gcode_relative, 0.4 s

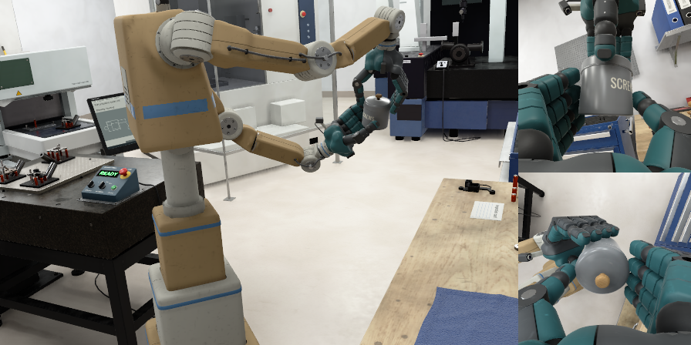R 690 11 256, 2 28 -96, 84 -52 -13, 82, tips 0 -60 180, 43 48 183, 14 48 183, -14 48 183, -43 48 183. L 680 41 187, 67 -51 54, -48 -85 -20, 78, tips 0 56 180, 43 -48 184, 14 -48 184, -14 -48 184, -43 -48 184. Camera -207 -1529 583, 28 91 -30, 95 -31 -8

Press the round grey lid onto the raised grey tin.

T1 G91 G1 X-0.1 Y2.2 Z-8.9 A0.0 B0.0 C0.0 S67.4
T2 G91 G1 X0.0 Y0.0 Z0.0 A0.0 B0.0 C0.0 S62.5
